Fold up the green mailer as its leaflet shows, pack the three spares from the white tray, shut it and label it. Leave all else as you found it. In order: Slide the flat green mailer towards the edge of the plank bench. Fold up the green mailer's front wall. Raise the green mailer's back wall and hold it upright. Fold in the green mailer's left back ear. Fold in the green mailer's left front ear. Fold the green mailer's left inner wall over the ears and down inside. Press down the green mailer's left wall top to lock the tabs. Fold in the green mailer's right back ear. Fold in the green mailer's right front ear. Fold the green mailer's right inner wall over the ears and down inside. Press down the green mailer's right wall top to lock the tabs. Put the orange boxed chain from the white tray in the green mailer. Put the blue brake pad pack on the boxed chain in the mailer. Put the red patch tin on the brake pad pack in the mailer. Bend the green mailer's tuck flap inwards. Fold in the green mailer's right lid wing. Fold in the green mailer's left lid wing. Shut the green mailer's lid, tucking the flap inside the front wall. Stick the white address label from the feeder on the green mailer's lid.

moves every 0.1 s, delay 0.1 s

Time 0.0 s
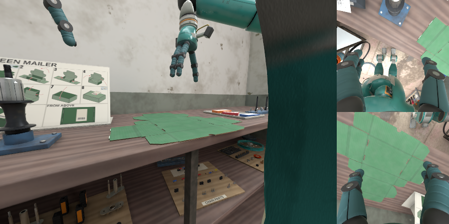C507 R516480350499600501440500420126t500425646i512574647m488574647e585447333 L442471290500600501560500580126t500575645i512426647m488426647e413427223 E447507

hold
R500497500 L500496500
R501489499e499499503 L501488499e499498502
R501479499501500501500e499493504 L502479499501500501500e500493503
R500473500e499485502 L501472500e503486501
R501474499e498482501 L500474499500500501500e505485501
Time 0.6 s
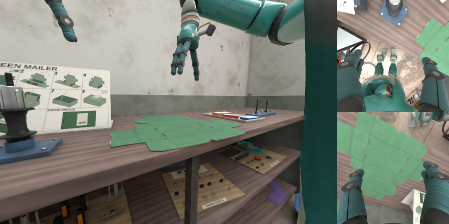C507 R517479350498600502440500420126t500425646i512574647m488574647e585452334 L443470290499600502560500580126t500575645i512426647m488426647e414431223 E447507

R501478499500500500500e501480499 L501479499e505485499
R500480500e502477497 L501481500e506483498
R499483501e502476496 L500483501e506484498
R499486500e502477496 L499486501e506488498
R499492501e503476495 L498492501500500499500e505492498
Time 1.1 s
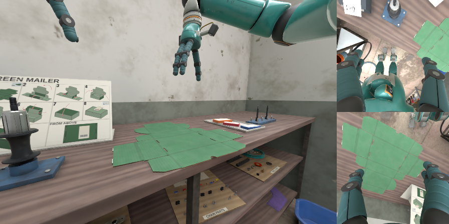C507 R519479349498600502440500420126t500425646i512574647m488574647e586452332 L444470289498600502560500580126t500575645i512426647m488426647e418434222 E447507

R499499502499500499500e502479496 L498501501499500498500e503498499
R499503501 L498505501e501501500
Le499504501
hold
hold
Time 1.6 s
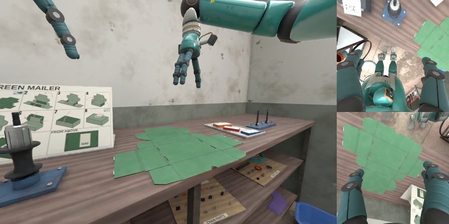C507 R519486349500600500440500420126t500425646i512574647m488574647e587451330 L444478289500600500560500580126t500575645i512426647m488426647e420440221 E447507

E536500
R500499500
hold
hold
hold
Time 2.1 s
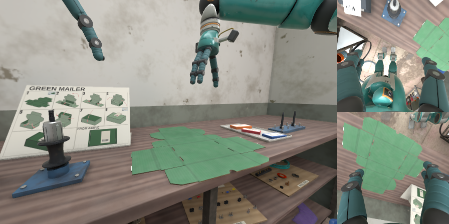C507 R533485345499600501431500428126t500425646i512574647m488574647e599451319 L452477295500600501569500572126t500575645i512426647m488426647e420440230 E454507

hold
hold
B499498498
B497494494
B494489490
L503499501 B491484486
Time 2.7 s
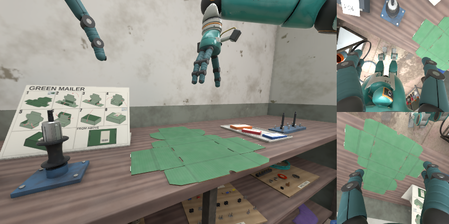C507 R534485345500600501430500428126t500425646i512574647m488574647e599451318 L452477295500600501569499572126t500575645i512426647m488426647e420440230 E454507

B489480483
B487477479
B485474476
B483471473
B481468471
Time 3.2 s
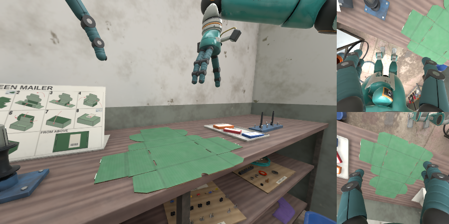C507 R534485345499600501430500428126t500425646i512574647m488574647e597451318 L453477295500600501569500572126t500575645i512426647m488426647e418440229 E454507

B480466469
B479465468
B479464467
B479464466
B479464466
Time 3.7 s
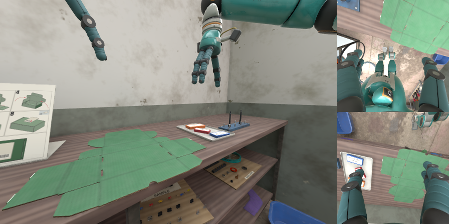C507 R534485345499600501430500428126t500425646i512574647m488574647e596451318 L453477295500600501569500572126t500575645i512426647m488426647e418440229 E454507

B479464467
B480465469
B481467470
B482470472
B484473474
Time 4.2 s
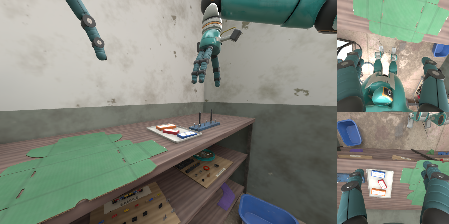C507 R534485345499600501430500428126t500425646i512574647m488574647e597451318 L453477295500600500569500572126t500575645i512426647m488426647e418440229 E454507

B486476478
B488479481
B491483484
B493487488
B495492492
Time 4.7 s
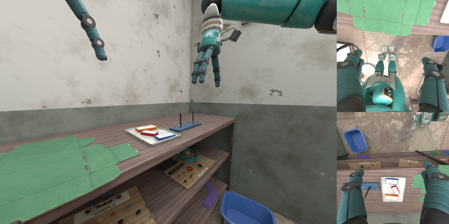C507 R534485345499600501430500428126t500425646i512574647m488574647e598451318 L453477295500600501569500572126t500575645i512426647m488426647e419440230 E454507

B498496497
hold
hold
hold
hold
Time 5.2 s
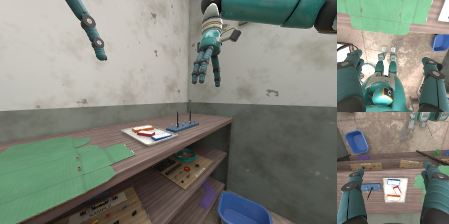C507 R534485345499600501430500428126t500425646i512574647m488574647e600451318 L453477295500600501569500572126t500575645i512426647m488426647e420440231 E454507

hold
E512505
E538515
E572528
E602539
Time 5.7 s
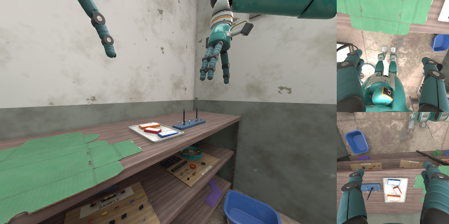C509 R544485342499600501424500435126t500425646i512574647m488574647e608450309 L459476299500600501575500566126t500575645i512426647m488426647e421439238 E459509

E621546
E623548
E609542
E579531
hold
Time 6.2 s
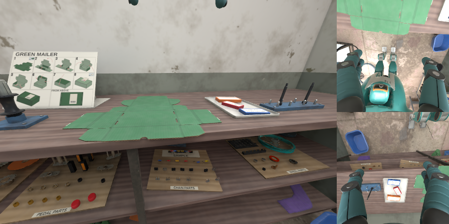C522 R603479295500600501401500490126t500425646i512574647m488574647e636444232 L508470309500600501599500511126t500575645i512426647m488426647e442433281 E494523

hold
hold
hold
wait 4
R501501501
R503502501501498501500
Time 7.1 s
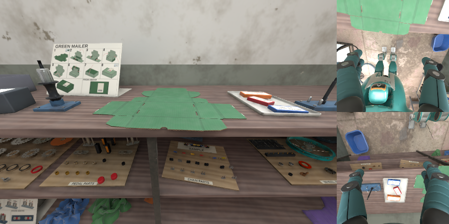C525 R609478284500600501400500500126t500425646i512574647m488574647e636443218 L517469308500600501600500500126t500575645i512426647m488426647e448432287 E500525

R505503502502497501500
R507504503502496502500
R508505505502495502500
R509507506503493502500e504511499
R510509507504492503500e505516498
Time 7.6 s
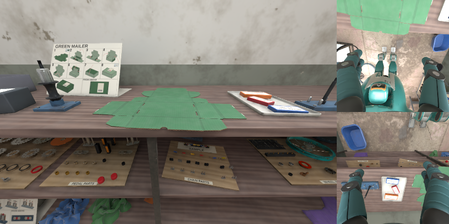C525 R613480286497600504400497493126t500425646i512574647m488574647e636445217 L517469308500600501600500500126t500575645i512426647m488426647e448432287 E500525

R511511509505490504500e505517499
R512514510505488503500e505519499
R510516512506487503500e505522501
R508519515506486504500e504523504
R505520518507483504500e503522507
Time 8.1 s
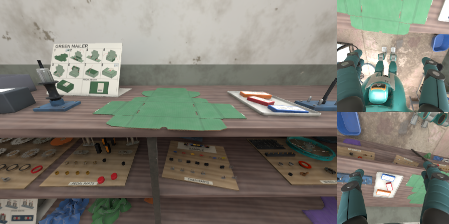C525 R618487292488599512405492471126t500425646i512574647m488574647e639455216 L517469308500600501600500500126t500575645i512426647m488426647e448432287 E500525

R502524520507481503500e502526510 Le500500500
R498525523508480502500e500528513
R493527525508478501500e499528516
R488527529509476501500e496528522
R482526532509474501500
